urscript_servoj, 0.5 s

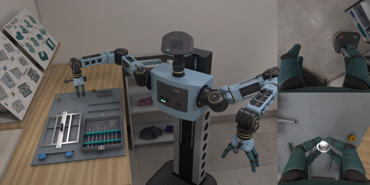R joints 75 117 -73 94 97 -93 105, 244 -634 73, -1 0 -100, -61 -80 1, 10, tips 19 -12 131, 19 14 130, -19 15 130, -19 -15 130. L joints 50 134 -47 132 118 -81 96, 251 440 112, 0 0 -100, 0 -100 0, 112, tips 19 66 131, 19 -66 131, -19 -66 131, -19 66 131. Torso joints 602. Base. Camera 1140 688 980, -64 -57 -51, -64 77 -6
servoj([1.3076, 2.0422, -1.2744, 1.6360, 1.6888, -1.6298, 1.8351]) # right
rq_move(232) # right
set_thumb([0.019, -0.012, 0.131]) # right
set_index([0.019, 0.014, 0.130]) # right
set_middle([-0.019, 0.015, 0.130]) # right
set_ring([-0.019, -0.015, 0.130]) # right
servoj([0.8715, 2.3405, -0.8192, 2.3058, 2.0515, -1.4072, 1.6780]) # left
rq_move(0) # left
set_thumb([0.019, 0.066, 0.131]) # left
set_index([0.019, -0.066, 0.131]) # left
set_middle([-0.019, -0.066, 0.131]) # left
set_ring([-0.019, 0.066, 0.131]) # left
set_torso([0.602])
set_base([0.000, 0.000, 0.0000])

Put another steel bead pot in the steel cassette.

servoj([1.3517, 1.9483, -1.1699, 2.0326, 1.7221, -1.7636, 1.6981]) # right
rq_move(255) # right
set_thumb([0.018, -0.003, 0.127]) # right
set_index([0.019, -0.001, 0.124]) # right
set_middle([-0.019, 0.000, 0.124]) # right
set_ring([-0.019, -0.002, 0.125]) # right
servoj([0.8714, 2.3401, -0.8211, 2.3058, 2.0508, -1.4056, 1.6776]) # left
